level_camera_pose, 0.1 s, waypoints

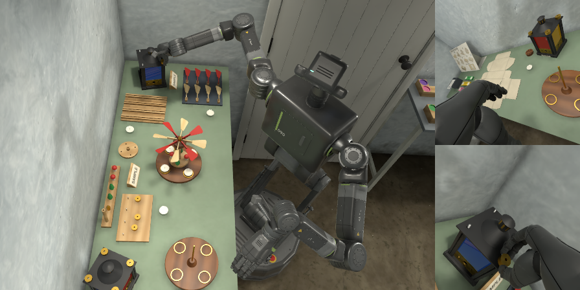R -133 1344 1435, -6 99 9, -48 -11 87, 15, tips 14 32 124, 24 63 125, 5 62 124, -10 40 61, -21 40 56. L 223 1234 433, 0 100 0, 74 0 67, 96, tips 15 12 123, 21 -106 124, 4 -106 125, -13 -107 122, -28 -104 102. Base. Camera 1521, 8 81 57, 99 -10 0
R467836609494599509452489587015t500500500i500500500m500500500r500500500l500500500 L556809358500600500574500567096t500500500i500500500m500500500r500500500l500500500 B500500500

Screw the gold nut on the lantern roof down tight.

R466836609500599512498488599000t504519493i498489496m500491496r500500498l500500498 L556808358500600500574500567096
